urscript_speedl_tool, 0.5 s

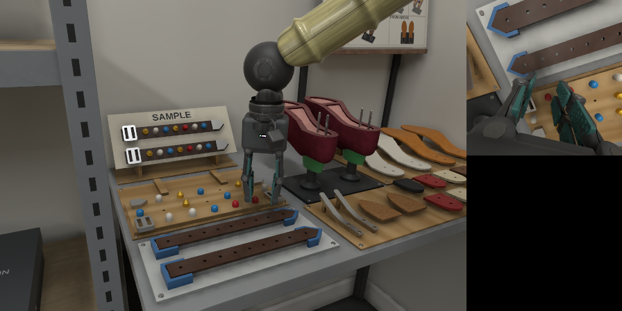R 62 285 584, 0 100 0, -99 0 17, 37. Camera 325, 1 35 94, 100 -2 0

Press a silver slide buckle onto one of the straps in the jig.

speedl(in_tool([-0.086, -0.048, 0.012, 0.00, 0.00, -1.12]), a=5)
rq_move(170)
